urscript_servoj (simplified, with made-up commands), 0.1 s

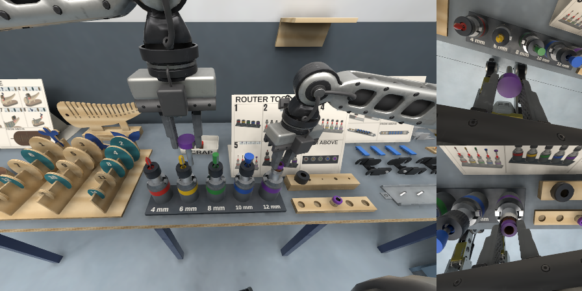R joints 92 65 -84 127 -85 96 -120, 347 -238 166, 1 0 -100, 4 -100 0, 24. L joints 115 15 -86 101 -64 95 -100, 345 -4 287, 0 0 -100, -14 -99 0, 33. Torso joints 432. Base. Camera 123 -18 463, 73 -16 -66, -21 -98 0
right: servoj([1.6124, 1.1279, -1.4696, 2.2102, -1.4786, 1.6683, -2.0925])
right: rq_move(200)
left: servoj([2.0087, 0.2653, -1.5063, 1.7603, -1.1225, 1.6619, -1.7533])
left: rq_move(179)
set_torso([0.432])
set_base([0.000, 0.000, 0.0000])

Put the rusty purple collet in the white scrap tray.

right: servoj([1.6915, 1.1018, -1.4019, 2.1714, -1.3723, 1.7636, -2.0869])
right: rq_move(255)
left: rq_move(202)
set_base([0.000, 0.000, -0.0004])
